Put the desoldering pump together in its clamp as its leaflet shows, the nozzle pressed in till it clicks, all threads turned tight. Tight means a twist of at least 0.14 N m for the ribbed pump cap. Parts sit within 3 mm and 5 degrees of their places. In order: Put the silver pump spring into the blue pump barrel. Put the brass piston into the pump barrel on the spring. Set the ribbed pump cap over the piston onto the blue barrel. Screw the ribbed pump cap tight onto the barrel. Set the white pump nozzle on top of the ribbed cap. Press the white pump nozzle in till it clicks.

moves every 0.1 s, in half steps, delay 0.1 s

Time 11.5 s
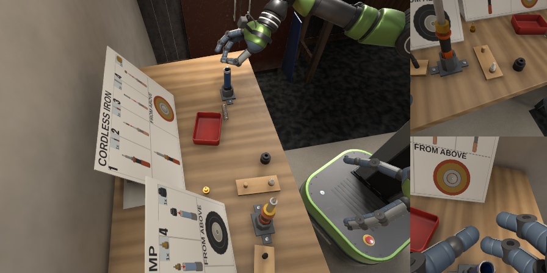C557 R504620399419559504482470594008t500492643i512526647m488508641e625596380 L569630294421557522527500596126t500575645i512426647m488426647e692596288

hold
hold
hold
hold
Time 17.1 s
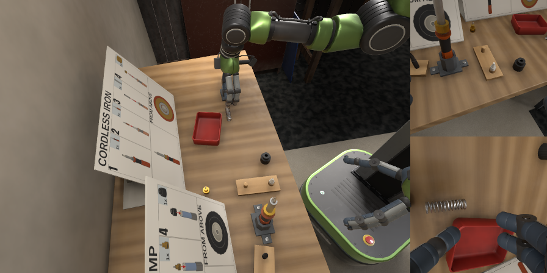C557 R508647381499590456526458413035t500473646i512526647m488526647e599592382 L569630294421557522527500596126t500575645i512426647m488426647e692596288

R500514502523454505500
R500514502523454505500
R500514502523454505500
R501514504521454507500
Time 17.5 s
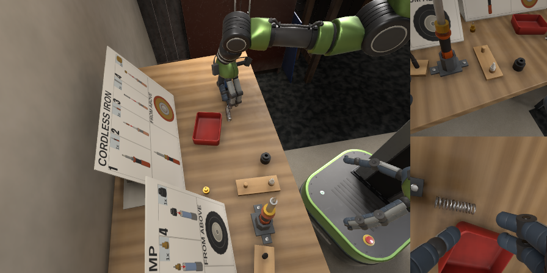C557 R507650381506594468549469418036t500473646i512526647m488526647e599592381 L569630294421557522527500596126t500575645i512426647m488426647e692596288

R501514504521454507500
R501514504523454507500
R500514502523456507500
R500516502523456507500
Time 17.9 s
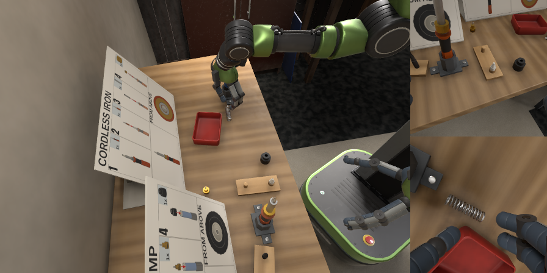C557 R507652382509598482569480430036t500473646i512526647m488526647e600593380 L569630294421557522527500596126t500575645i512426647m488426647e692596288

R500516502523454505500
R501514504523454505500
R501514504521454505500
R503514504521454505500
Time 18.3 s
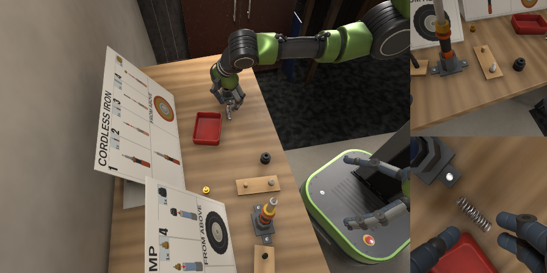C557 R507655383509599496585490448036t500473646i512526647m488526647e603593379 L569630294421557522527500596126t500575645i512426647m488426647e692596288

R502514502521456505500
R502514502521460505500
R500510502517466506500
R502508502513472504500
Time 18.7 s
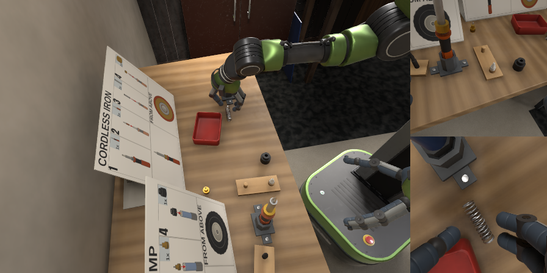C557 R507658384506599510595497469036t500473646i512526647m488526647e606594378 L569630294421557522527500596126t500575645i512426647m488426647e692596288

R502504502509482503500
hold
hold
hold
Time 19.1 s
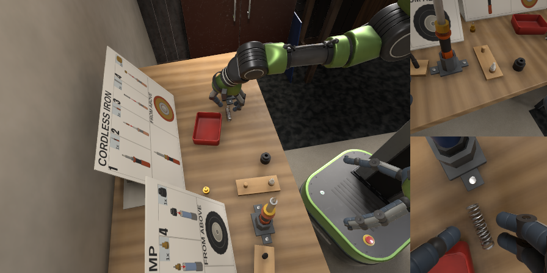C557 R507659384504599515598500478036t500473646i512526647m488526647e608594378 L569630294421557522527500596126t500575645i512426647m488426647e692596288

hold
R502518502496498501500
R501534504492498503500
R501542504
R501536504
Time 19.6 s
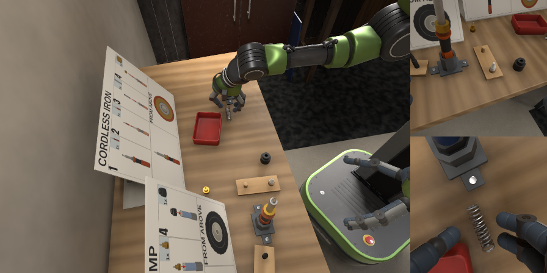C557 R507661384503599514598500479036t500473646i512526647m488526647e608594378 L569630294421557522527500596126t500575645i512426647m488426647e692596288

R503530504
R503522504
R502514502
hold
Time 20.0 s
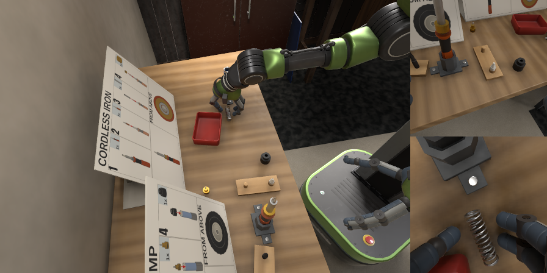C557 R506667385502599512598500479036t500473646i512526647m488526647e607594378 L569630294421557522527500596126t500575645i512426647m488426647e692596288

hold
hold
Rt500505500i500495500m500496500
Rt500506500m500495500
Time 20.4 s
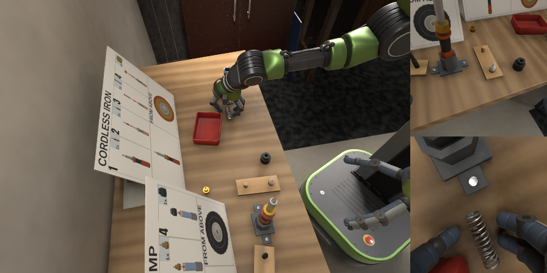C557 R506667385502599512598500479035t500473646i512526647m488526647e607594378 L570630294421557522527500596126t500575645i512426647m488426647e692596288

Ri500494500
R502500500500500500500t500506500i500494500m500495500
Rt500506500i500494500m500495500
Rt500506500i500494500m500495500
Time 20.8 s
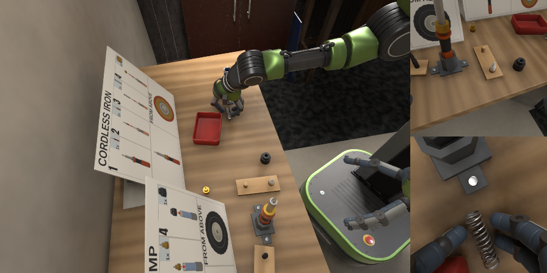C557 R506667385502599512598500479022t500481646i512519647m488522647e607594378 L570630294421557522527500596126t500575645i512426647m488426647e692596288

Rt500506500i500494500m500495500
Rt500506500i500494500m500495500
Rt500502499i500498499m500499499
Rt500504498i500496498m500497499
Rt500507496i500494497m500495498
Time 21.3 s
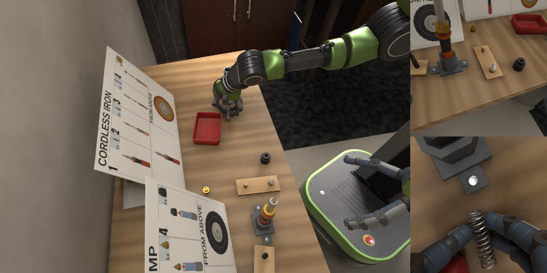C557 R506667385502599511598500479014t500485646i512514647m488519647e607594378 L570630294421557522527500596126t500575645i512426647m488426647e692596288

Rt500507497
Rm500494499
hold
hold
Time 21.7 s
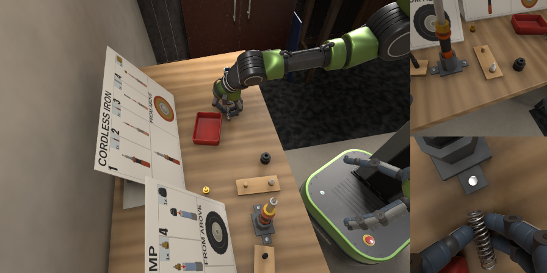C557 R506667385502599512598500479013t500486645i512514647m488519646e607594378 L569630294421557522527500596126t500575645i512426647m488426647e692596288

hold
R502478502
R502456502
R502438500496504499500
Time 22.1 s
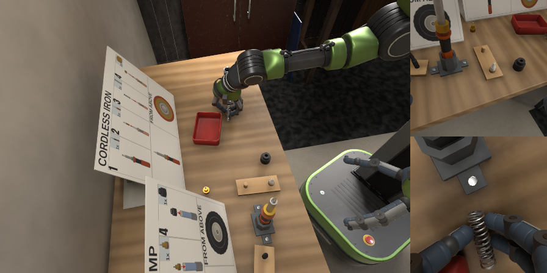C557 R506665385503599512598500479013t500486645i512514647m488518647e608594378 L569630294421557522527500596126t500575645i512426647m488426647e692596288

R504434499491508495500
R506444499485516492500
R506454499476524487500
R506464499472530486500
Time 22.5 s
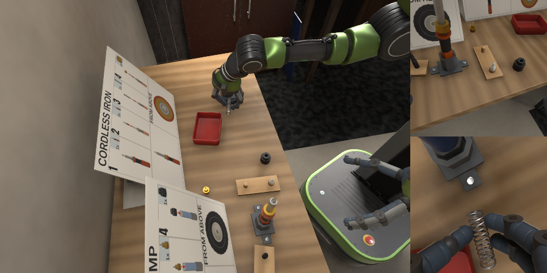C557 R507657385505600506597496474013t500486645i512514647m488518647e608594379 L570630294421557522527500596126t500575645i512426647m488426647e692596288

R508468501467534485500
R510470501467536483500
R510468501465536483500
R510468499465536483500
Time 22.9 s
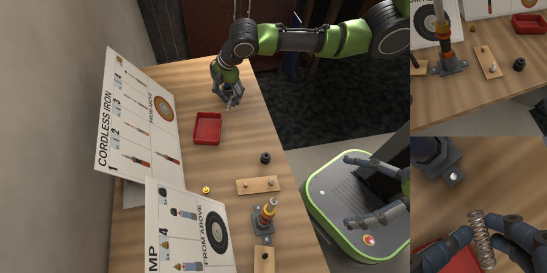C557 R508651384514598484588480457013t500486645i512514647m488518647e602593381 L569630294421557522527500596126t500575645i512426647m488426647e692596288

R510468501465536483500
R510468499465536483500
R512470500465534483500
R512470500465534483500
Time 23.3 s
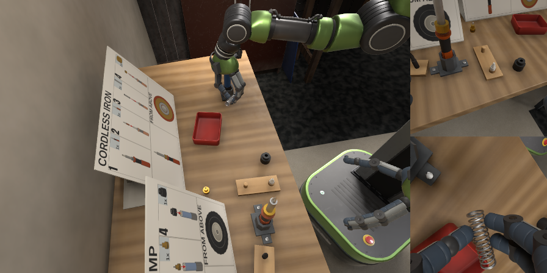C557 R510647383518591463576463446013t500486645i512514647m488518647e599592383 L569630294421557522527500596126t500575645i512426647m488426647e692596288

R512470500467534483500
R512472500467536481500
R512472500467536481500
R510472501465534481500
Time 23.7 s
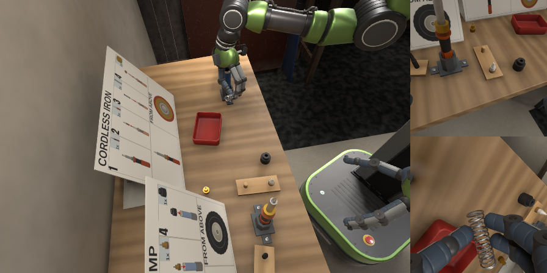C557 R511642383518580443560445441013t500486645i512514647m488518647e597591386 L569630294421557522527500596126t500575645i512426647m488426647e692596288

R510472501465534483500
R510474502465534483500
R512474502465534483500
R512476502465534481500
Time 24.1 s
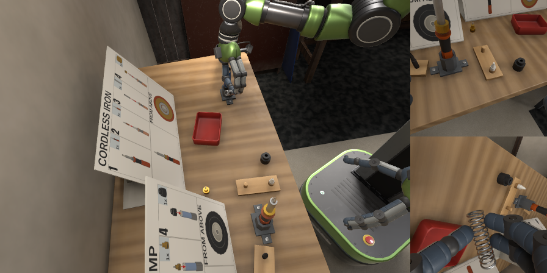C557 R513638383512566426543429444013t500486645i512514647m488518647e596591389 L569630294421557522527500596126t500575645i512426647m488426647e692596288

R512476502465534481500
R510478502465534481500
R509480505465534483500
R507482505463532483500
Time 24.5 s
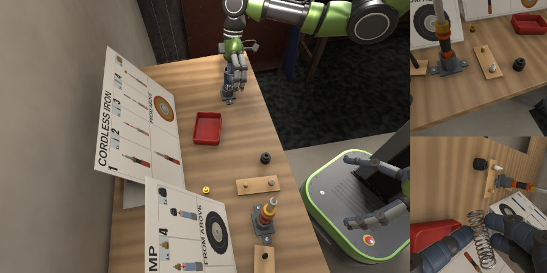C557 R514634383505552415527417451013t500486645i512514647m488518647e596591391 L569630294421557522527500596126t500575645i512426647m488426647e692596288

R507484507463532483500
R505486507463532481500
R505488507463532481500
R503488510463532481500t500505499m500494498
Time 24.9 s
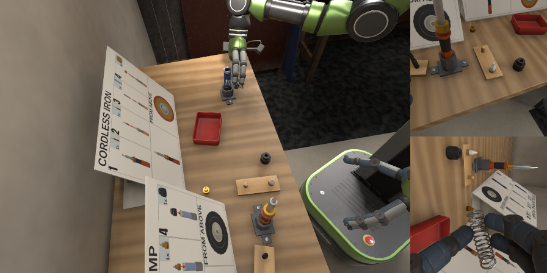C557 R514632384493534406510407465013t500486645i512514647m488518647e598591393 L569630294421557522527500596126t500575645i512426647m488426647e692596288

R503490510463530483500
R501494508474520488500
R501496506485512494500
hold
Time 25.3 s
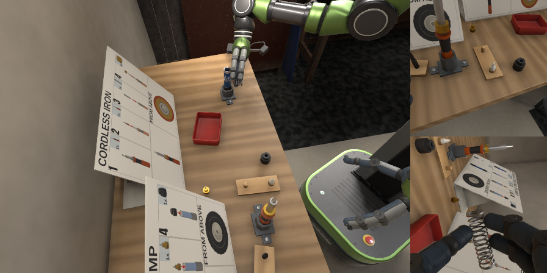C557 R514630385481518404498402482013t500485646i512514647m488517646e599591395 L569630294421557522527500596126t500575645i512426647m488426647e692596288

hold
hold
R502496502487510494500
R503494506476518489500
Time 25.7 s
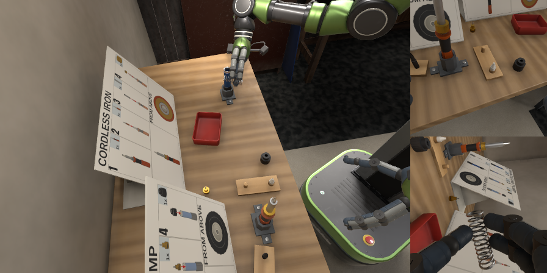C557 R513630386479516404497401484013t500485646i512514647m488517646e599591395 L569630294421557522527500596126t500575645i512426647m488426647e692596288

R503494510467526485500
R502494512463528483500
R500494512461530482500
R500496512461530482500
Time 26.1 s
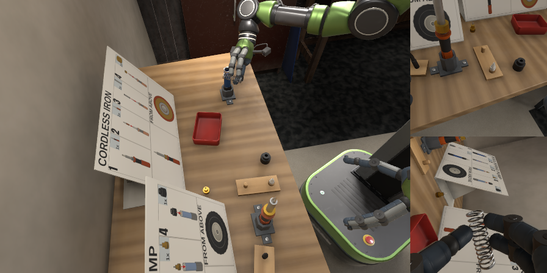C557 R513629387465500406487401505013t500485646i512514647m488517646e601591396 L569630294421557522527500596126t500575645i512426647m488426647e692596288

R500496512461530482500
R500496514461530482500
R498496514461530482500
R498496514461530484500
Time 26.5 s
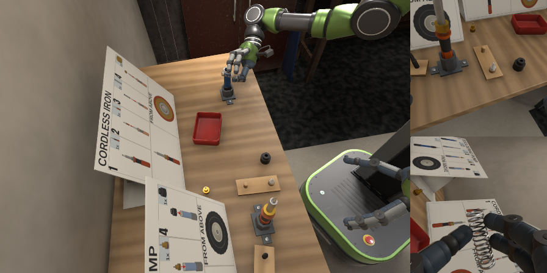C557 R512628389452487413480405526013t500485646i512514647m488517646e603592396 L569630294421557522527500596126t500575645i512426647m488426647e692596288

R498496512461528484500
R498496512461528484500
R498496512459528482500
R498496512459530482500
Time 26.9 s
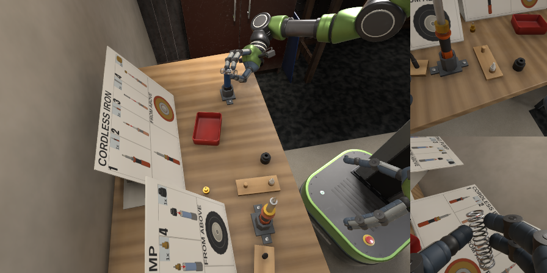C557 R511628392437475426477416548013t500485646i512514647m488517646e606593395 L569630294421557522527500596126t500575645i512426647m488426647e692596288

R498496512459530482500
R498496512459528484500
R498496514459528484500
R498496514459528484500
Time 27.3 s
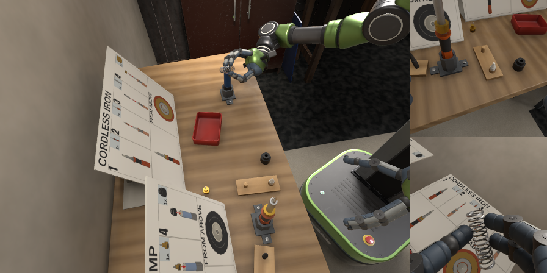C557 R509627395422467447479433572013t500485646i512514647m488517646e611594392 L569630294421557522527500596126t500575645i512426647m488426647e692596288

R498496512459528482500
R498496512459528482500
R498496512459528484500
R496496513459528484500
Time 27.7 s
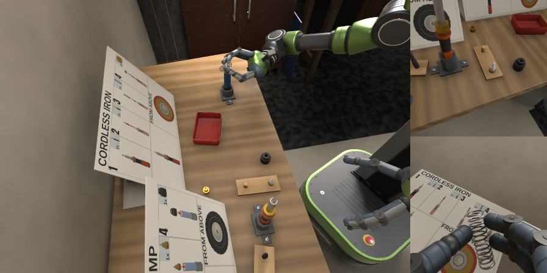C557 R508627397413466464484451586013t500485646i512514647m488517646e615595388 L569630294421557522527500596126t500575645i512426647m488426647e692596288

R496496515459528484500
R496494515459526484500
R496494515459526484500
R496494515457526484500
